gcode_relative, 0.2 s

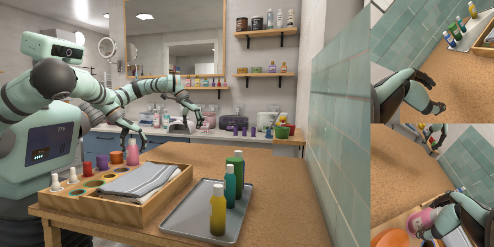R 392 111 99, 0 -2 -100, 94 34 -1, 52, tips 14 6 105, 18 70 106, 3 70 105. L 534 349 154, 0 1 -100, -98 18 0, 42, tips 13 -12 105, 18 -66 106, 4 -67 105. Base. Camera 859 -653 307, -33 93 -14, 94 33 0

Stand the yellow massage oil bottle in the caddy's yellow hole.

T1 G91 G1 X0.0 Y0.0 Z0.0 A0.0 B0.0 C0.0 S61.0
T1 M100 (thumb) -1.0 1.9 0.0
